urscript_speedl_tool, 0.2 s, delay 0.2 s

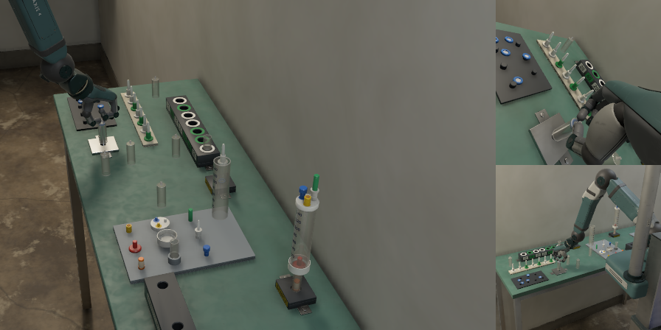R -324 912 1517, 1 100 1, 73 -1 68, 0, tips 17 37 103, 19 58 104, 7 44 73. Base. Camera 980, 3 56 83, 100 -6 0

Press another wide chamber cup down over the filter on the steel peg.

speedl(in_tool([0.004, 0.005, -0.055, -0.08, 0.35, 0.44]), a=5)
rq_move(219)
set_thumb([-0.008, -0.065, 0.014])
set_index([-0.007, 0.064, 0.012])
set_middle([-0.005, 0.000, 0.011])
set_base([0.000, 0.000, 0.00])
